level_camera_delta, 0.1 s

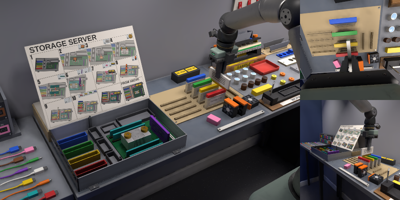R 316 681 1173, 0 100 0, 85 0 53, 9. Camera 825, 2 57 82, 100 -4 0

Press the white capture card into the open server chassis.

R462501463500500500491
